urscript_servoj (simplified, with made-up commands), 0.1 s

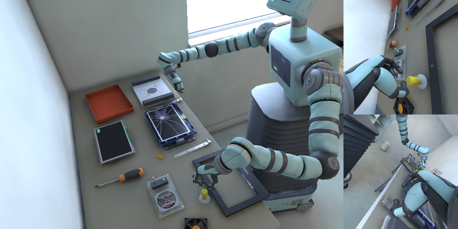R joints 70 40 -37 55 150 -112 -49, 579 -154 52, -9 27 -96, -29 91 29, 23, tips 14 15 90, 13 64 92, 5 36 62. L joints 30 60 4 93 83 -85 -1, 573 457 68, 15 27 -95, -88 48 0, 11, tips 13 -25 92, 17 -58 96, 4 -39 72. Torso joints 175. Base. Camera 677 924 797, -3 -77 -64, -99 11 -8
right: servoj([1.2153, 0.6989, -0.6456, 0.9514, 2.6120, -1.9558, -0.8613])
right: rq_move(183)
right: set_thumb([0.014, 0.015, 0.090])
right: set_index([0.013, 0.064, 0.092])
right: set_middle([0.005, 0.036, 0.062])
left: servoj([0.5285, 1.0420, 0.0718, 1.6296, 1.4411, -1.4789, -0.0113])
left: rq_move(219)
left: set_thumb([0.013, -0.025, 0.092])
left: set_index([0.017, -0.058, 0.096])
left: set_middle([0.004, -0.039, 0.072])
set_torso([0.175])
set_base([0.000, 0.000, 0.0000])

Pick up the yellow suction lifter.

right: set_thumb([0.014, 0.014, 0.090])
right: set_index([0.014, 0.064, 0.092])
right: set_middle([0.005, 0.037, 0.062])
left: servoj([0.5193, 1.0321, 0.0701, 1.6252, 1.4275, -1.4632, -0.0237])
left: rq_move(217)
left: set_thumb([0.012, -0.024, 0.094])
left: set_index([0.018, -0.057, 0.096])
left: set_middle([0.004, -0.041, 0.075])
set_base([0.000, 0.000, 0.0001])
